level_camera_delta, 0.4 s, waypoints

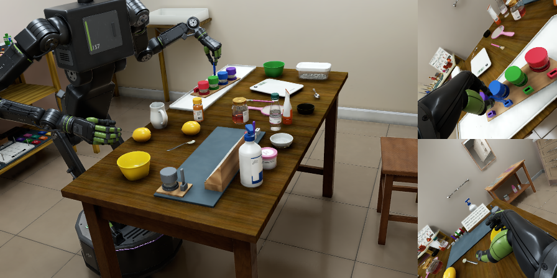R -377 601 1345, 88 26 39, 41 0 -91, 66, tips 15 6 124, 21 87 125, 4 87 125, -12 87 122, -27 88 110. L -25 646 2157, 12 99 7, -78 5 63, 0, tips 17 -36 124, 19 -53 126, 6 -45 62, -10 -43 56, -22 -42 51. Base. Camera 1514, -4 45 89, 100 9 0

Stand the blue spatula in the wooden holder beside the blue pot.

R500500500500500500501t500501500m500501500r500500500l500501500 L498509501t503486495i501514494m500500500r500500500l500500500 B500500500
